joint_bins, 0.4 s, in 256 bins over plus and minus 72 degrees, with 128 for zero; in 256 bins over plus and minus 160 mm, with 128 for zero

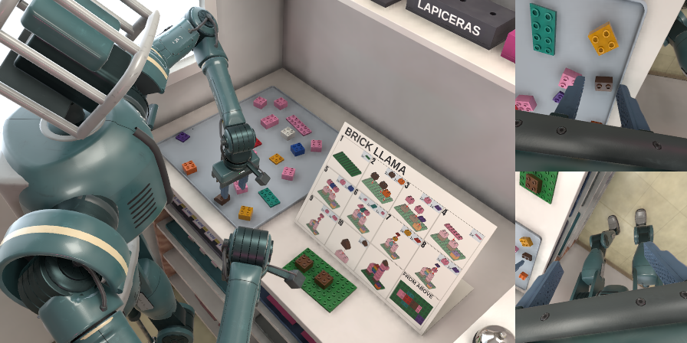R joints 50 38 -59 132 -106 97 -95, 298 -77 215, -7 26 -96, -5 -96 -26, 110. L joints 69 72 -111 131 -122 76 15, 244 308 79, -12 16 -98, -79 -61 -1, 44. Torso joints 491. Base. Camera 347 -661 1120, -3 70 -71, 100 3 -1

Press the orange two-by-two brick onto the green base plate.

128 128 128 128 128 128 128 255 119 168 121 137 112 105 100 102 128 128 128 128
